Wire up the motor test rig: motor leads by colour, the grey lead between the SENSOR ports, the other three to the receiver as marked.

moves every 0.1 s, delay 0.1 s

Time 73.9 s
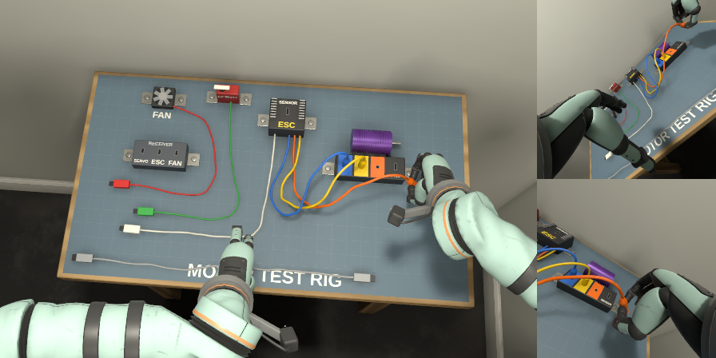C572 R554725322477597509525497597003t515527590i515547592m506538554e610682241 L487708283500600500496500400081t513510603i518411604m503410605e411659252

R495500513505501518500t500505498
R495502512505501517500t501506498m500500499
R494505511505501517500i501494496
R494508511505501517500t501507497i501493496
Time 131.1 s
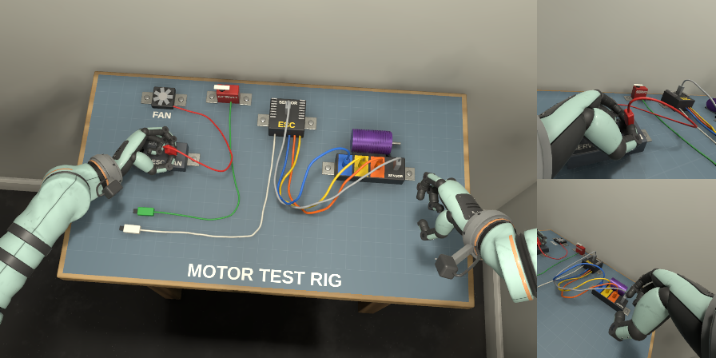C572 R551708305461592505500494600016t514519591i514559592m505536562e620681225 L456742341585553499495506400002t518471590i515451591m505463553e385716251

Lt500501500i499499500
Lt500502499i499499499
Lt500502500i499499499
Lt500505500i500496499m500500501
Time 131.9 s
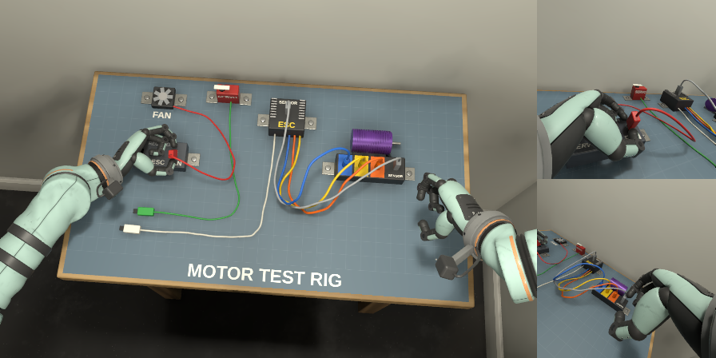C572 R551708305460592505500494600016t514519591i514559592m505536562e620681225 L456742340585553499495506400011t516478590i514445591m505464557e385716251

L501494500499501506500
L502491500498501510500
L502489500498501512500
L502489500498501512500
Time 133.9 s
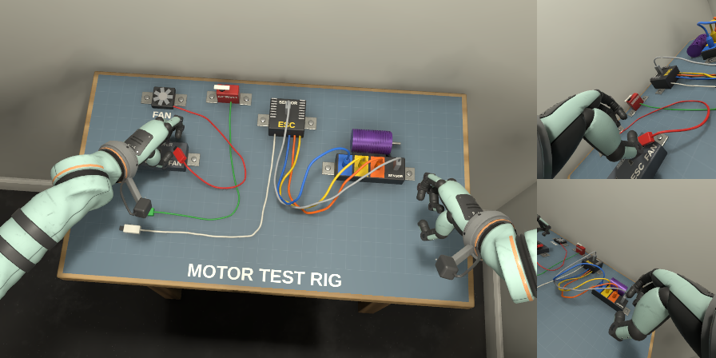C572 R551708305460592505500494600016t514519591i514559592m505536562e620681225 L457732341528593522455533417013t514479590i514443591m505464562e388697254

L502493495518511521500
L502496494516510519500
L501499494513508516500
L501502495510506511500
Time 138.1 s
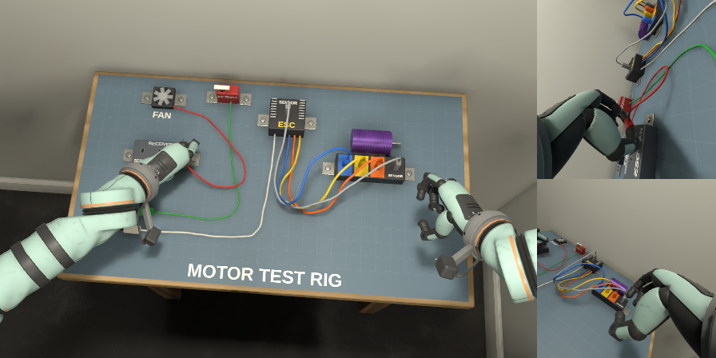C572 R551708305460592505500494600016t514519591i514559592m505536562e620681225 L458738339500588547426532441003t515473590i515451592m505463554e388699254

L496488501490492487500m500499499
L496488501489492487500
L495488501489491487500
L495488501489491487500
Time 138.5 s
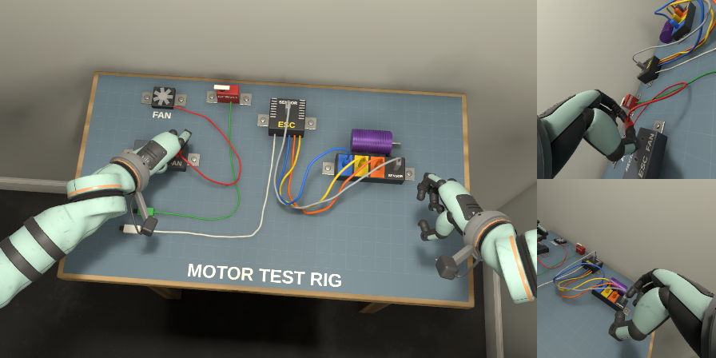C572 R551708305460592505500494600016t514519591i514559592m505536562e620681225 L457734339512593534439534428004t515473590i515451592m505463553e388697253

L494489501489492487500
L493490501489492487500
L493491501489492487500
L492492502490492488500
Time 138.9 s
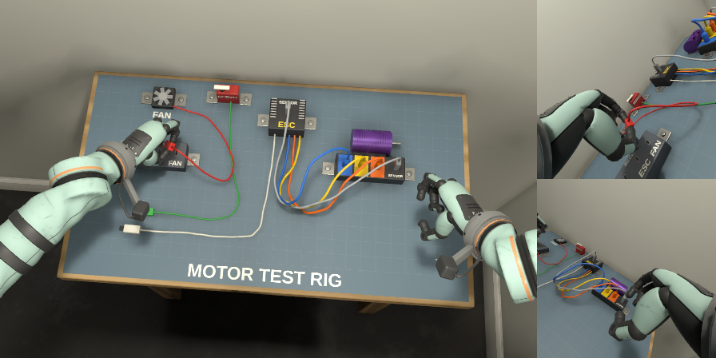C572 R551708305460592505500494600016t514519591i514559592m505536562e620681225 L455730340527594520456531416004t515473590i515451592m505462553e388696253

L491494502490491488500
L491497502489491487500
L492503501489492487500
L494507501489492487500
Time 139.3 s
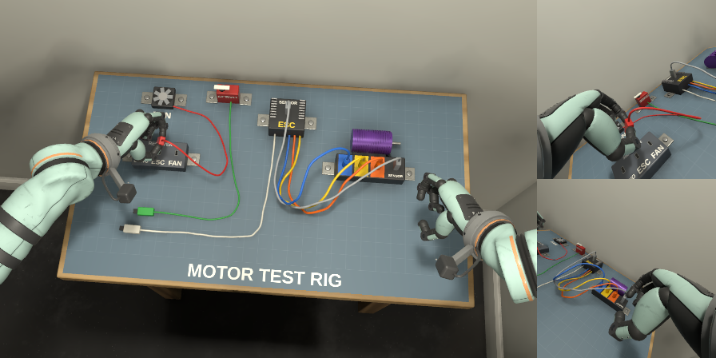C572 R551708305460592505500494600016t514519591i514559592m505536562e620681225 L452728341544590509473522406004t515473590i515451592m505462553e387697252

L496509501489492487500e502505503
L498510500489492488500
L500509499490491488500
L500508499491492489500
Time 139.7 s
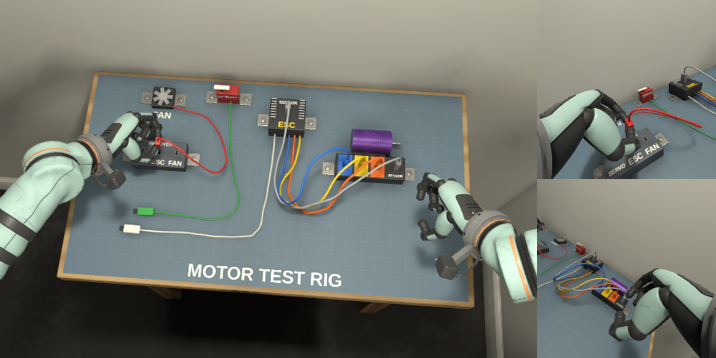C572 R551708305460592505500494600016t514519591i514559592m505536562e620681225 L451732342560580500488509401004t515473590i515451592m505462553e387699252

L500504499495496494500
hold
L500498498500500500500
hold
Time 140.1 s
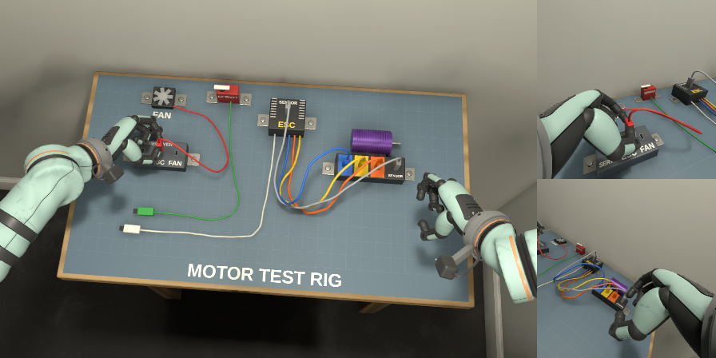C572 R551708305461592505500494600016t514519591i514559592m505536562e620681225 L451734342568574498496501400004t515473590i515451592m505462553e386700252

L502498499500501500500
L507499499501503498500
L511499498502504497500
L512499498502505497500
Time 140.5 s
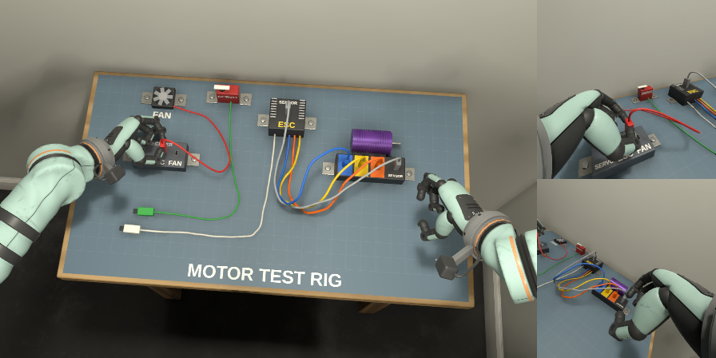C572 R551708305460592505500494600016t514519591i514559592m505536562e620681225 L453734341569572497493502400004t515473590i515451592m505462553e387701253

L511500498502505497500
L507501499
L502502499
L500502498
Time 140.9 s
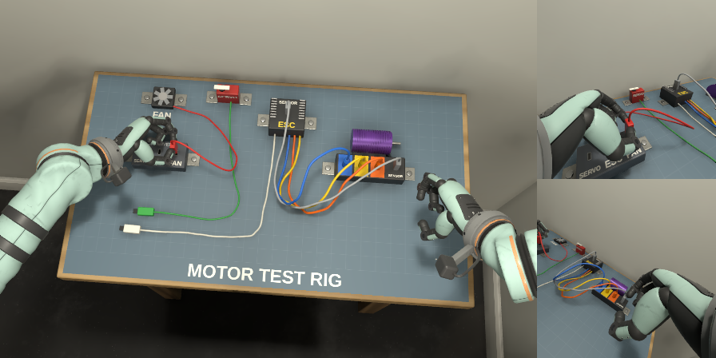C572 R551708305460592505500494600016t514519591i514559592m505536562e620681225 L457735341571570495488505401004t515473590i515451592m505462553e388704254

L500502498
L500502499
L500501499
L500501499
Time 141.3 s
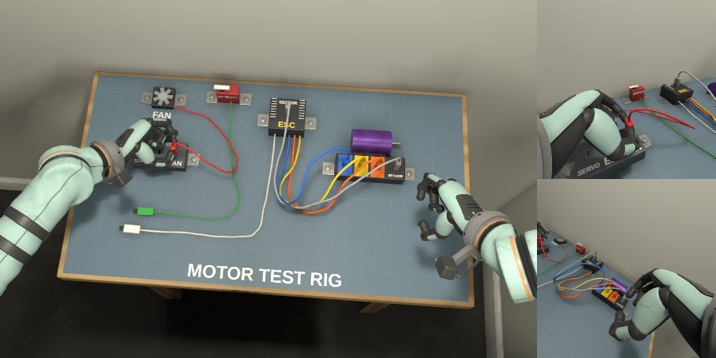C572 R551708305460592505500494600016t514519591i514559592m505536562e620681225 L457737341571570495488505401004t515473590i515451592m505462553e388705254

L500501499
L500502498
hold
L500501499
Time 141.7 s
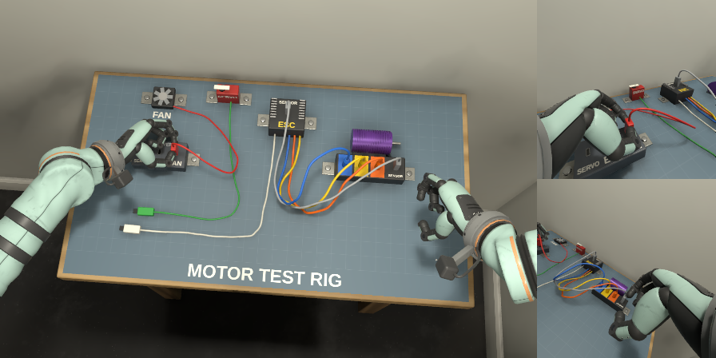C572 R551708305460592505500494600016t514519591i514559592m505536562e620681225 L457737341571570495488505401004t515473590i515451591m505462553e388706254

hold
hold
hold
hold
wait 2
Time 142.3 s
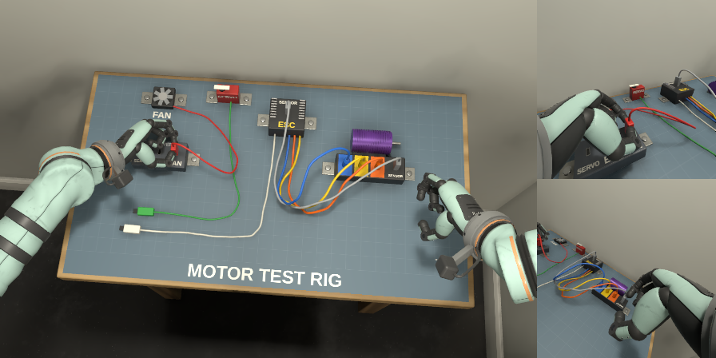C572 R551708305460592505500494600016t514519591i514559592m505536562e620681225 L457738341571570495488505401004t516473590i515451591m505462553e388706255

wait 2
Lt500485493i503515490m500500501
L500501499501501500500t502477486i505522483
L500502499501502500500t503475484i506523480
L500503499501503500500t503474483i506524480
L500504499501503500500m500500499
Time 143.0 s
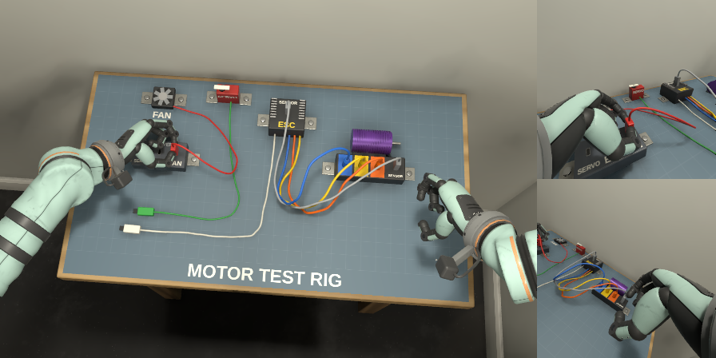C572 R551708305460592505500494600016t514519591i514559592m505536562e620681225 L457738341571570495487506401004t516473590i516451591m505462554e388707255

L500504498501502500500t502473482
L500505498502502500500
L500505499502502500500
L500505499501502500500
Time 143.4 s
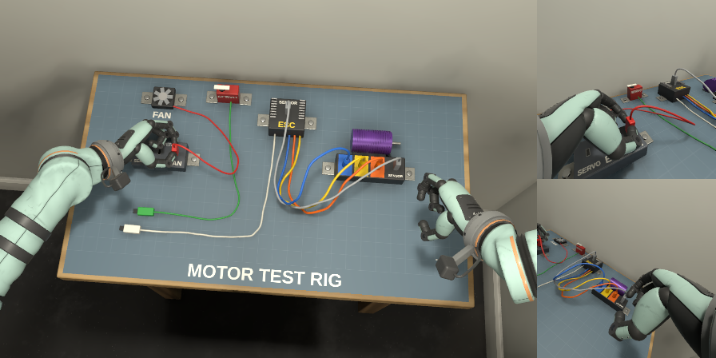C572 R551708305460592505500494600016t514519591i514559592m505536562e620681225 L457738341571570494483508402003t517473591i515451591m505462553e388709255

hold
hold
hold
hold
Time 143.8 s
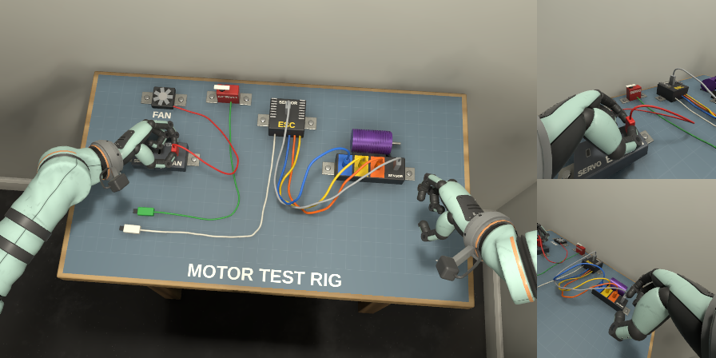C572 R551708304460592505500494600016t514519591i514559592m505536562e620681225 L456739341571570494482510402003t517473591i515451591m505462553e388710255

L500505499500500500500
L500506499501500500500
L500507499
L500508499
L500510499
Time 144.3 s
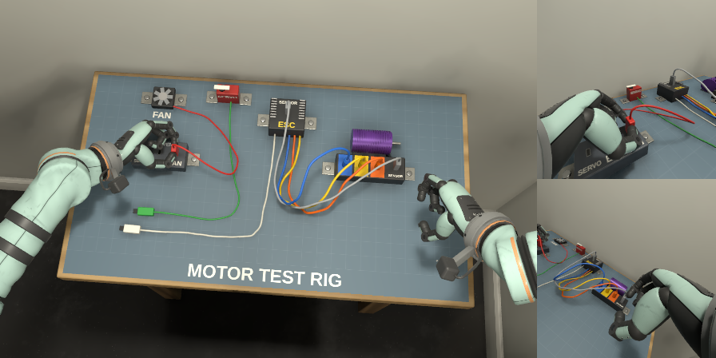C572 R551708304460592505500494600016t514519591i514559592m505536562e620681225 L456739341571570495482511402003t517473591i515451591m505462553e388710255

Lt501474480i506524480
L500510499
L500509499
hold
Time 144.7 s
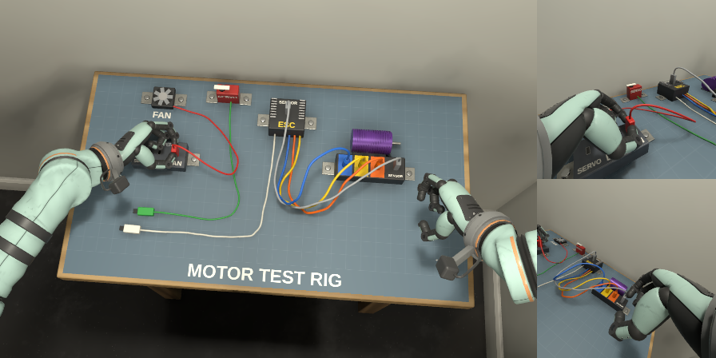C572 R551708305460592505500494600016t514519591i514559592m505536562e620681225 L456740341571570495482511402003t518472591i515451591m505462553e388711255

hold
hold
L501506499
L501504499
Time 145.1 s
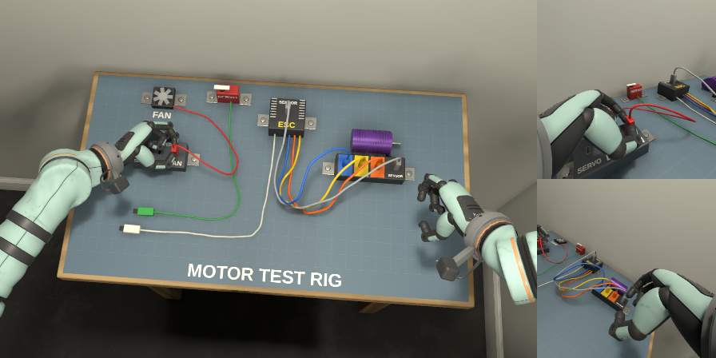C572 R551708304460592505500494600016t514519591i514559592m505536562e620681225 L456740341572570495482511402003t518472590i515450591m505462553e388711255

L501502499
L501501499t500479487i504520486
Lt500492496i502508496
Lt500501500i500499500
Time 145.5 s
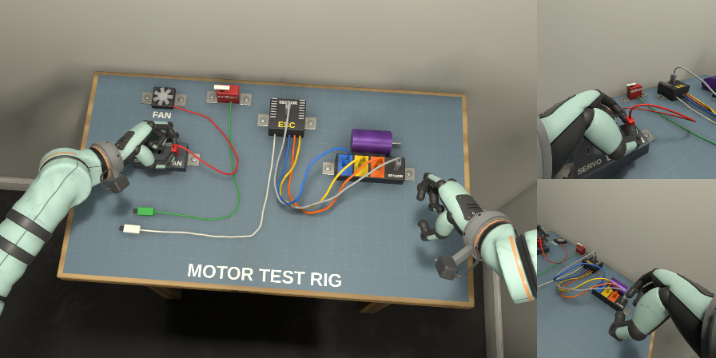C572 R551708305460592505500494600016t514519591i514559592m505536562e620681225 L456740341571570494482510402003t518472591i515451592m505462553e388711255

Lt500502500
Li499498500
L501499498t499503500i499497500
Lt499505500i499494500m500500501
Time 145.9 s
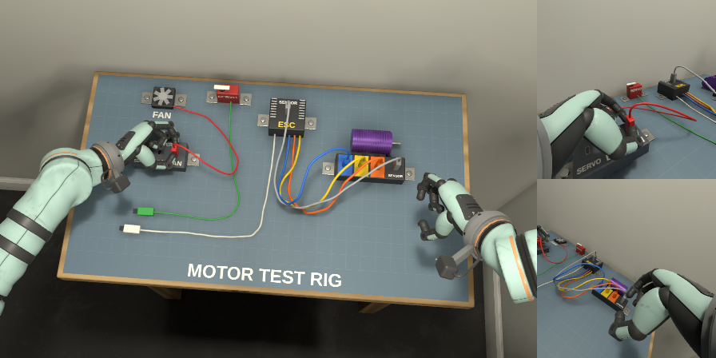C572 R551708305460592505500494600016t514519591i514559592m505536562e620681225 L456740341571570494482510402006t518474591i515449592m505462553e388711255

Lt498504500m500501505
Lt498501500i500497500
Lt498499500m500500505
L500498499t498502500i500497500m500500505
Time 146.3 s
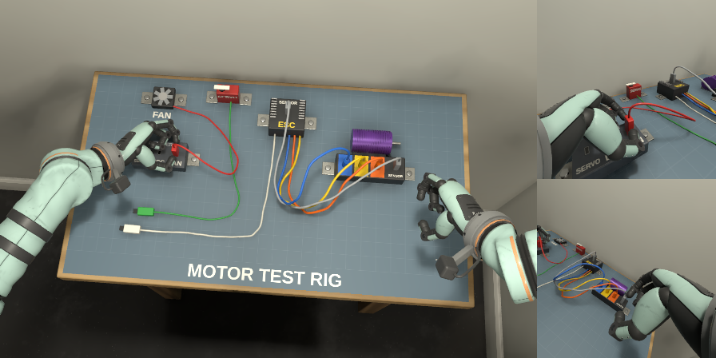C572 R551708305460592505500494600016t514519591i514559592m505536562e620681225 L457740341571570494482510402012t517478591i514444592m505463556e388710255

L497493499500500501500t498504500i499496500m500500505
L494485497500499503500
L492478494499497511500t499502500
L490475490498496519500t500499500i500501500
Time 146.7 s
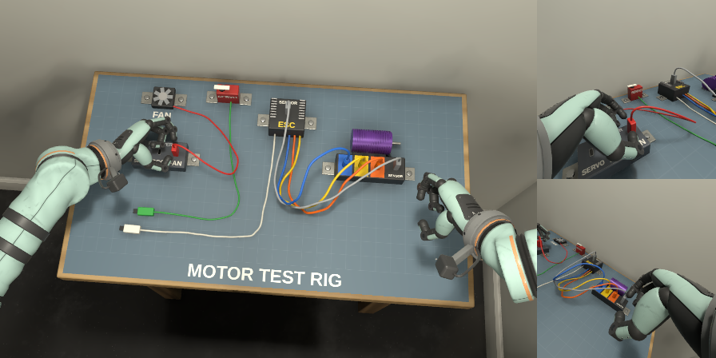C572 R551708305460592505500494600016t514519591i514559592m505536562e620681225 L455737341570572495482510402016t514481591i514441592m505464562e387708254

L490475485497494525500t500499500
L490479481497492529500e506457496
L490483478497492530500
L490487476497492530500
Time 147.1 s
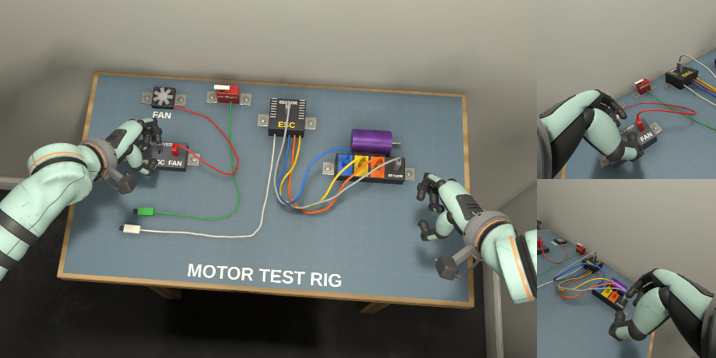C572 R551708305461592505500494600016t514519591i514559592m505536562e620681225 L450728335541591497489501401015t514480591i514441592m505463562e387690251

L491492474497492531500
L492496472497492532500
L494500472496492531500
L495504473496492531500
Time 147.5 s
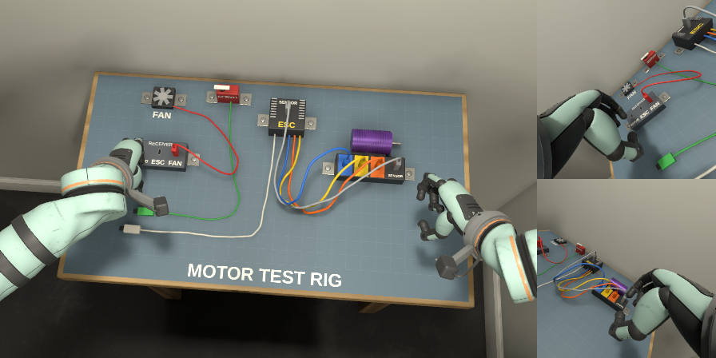C572 R551708305460592505500494600016t514519591i514559592m505536562e620682225 L444725324496600496503496400015t514480591i514442592m505463562e392679250

L495509474496492532500
L496513475496492531500
L497518478497493527500
L498521481497494523500
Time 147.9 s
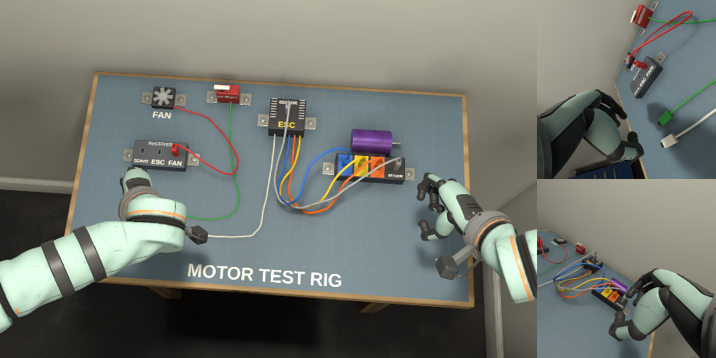C572 R551708305460592505500494600016t514519591i514559592m505536562e620682225 L440729313453588489518497402015t514480591i514442592m505463562e403671255

L499519488497496517500
L499514494498497511500
L499507497499499506500
L500502498
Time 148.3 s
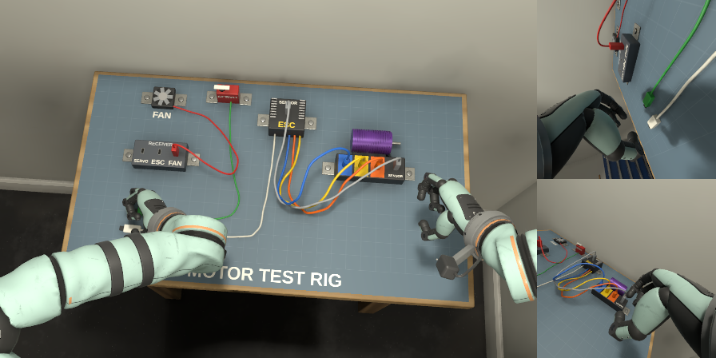C572 R551708305460592505500494600016t514519591i514559592m505536562e620682225 L439737308433572482525500403015t514480591i514442592m505463562e415670261

hold
hold
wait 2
L499499499
hold
